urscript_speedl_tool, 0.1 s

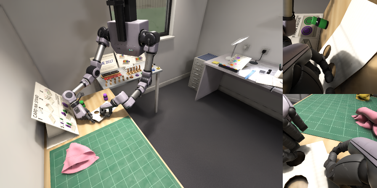R -407 716 669, 37 89 25, 43 7 -90, 0, tips 33 78 94, 26 110 121, 5 40 64, -11 38 58, -27 36 55. L -307 718 670, -30 84 -45, 92 13 -37, 3, tips 15 -32 109, 22 -56 110, 5 -45 63, -12 -42 56, -28 -40 52. Base. Camera 731, -2 60 80, 100 3 0

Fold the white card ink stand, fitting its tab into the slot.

speedl(in_tool([0.000, 0.000, 0.000, 0.00, 0.00, 0.00]), a=5) # right
rq_move(255) # right
set_thumb([0.000, 0.000, 0.000]) # right
set_index([0.000, 0.000, 0.000]) # right
set_middle([0.000, 0.000, 0.000]) # right
set_ring([0.000, 0.000, 0.000]) # right
set_little([0.000, 0.000, 0.000]) # right
speedl(in_tool([0.000, 0.000, 0.000, 0.00, 0.00, 0.00]), a=5) # left
rq_move(255) # left
set_thumb([0.000, 0.000, 0.000]) # left
set_index([0.000, 0.000, 0.000]) # left
set_middle([0.000, 0.000, 0.000]) # left
set_ring([0.000, 0.000, 0.000]) # left
set_little([0.000, 0.000, 0.000]) # left
set_base([0.000, 0.000, 0.00])
